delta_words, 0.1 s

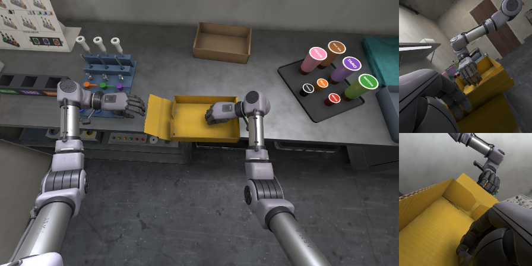R 58 711 328, -36 93 3, -93 -36 5, 0, tips 16 49 119, 21 58 124, 5 57 124, -12 59 121, -31 60 110. L -269 658 342, 48 88 3, -88 48 -5, 48, tips 15 -15 124, 23 -78 126, 5 -78 125, -14 -78 122, -35 -79 109. Base. Head 3 69. Camera 1563, 0 93 36, 100 0 0

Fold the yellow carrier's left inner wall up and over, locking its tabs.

R right 1 down 14 near 4 tipright 1 open 1t500502500i499493498m500498500r500500500l500500500 L right 34 up 11 near 1 tipaway 0 open 1t500501500i500500500m500501500r500500500l500500500 B500500500
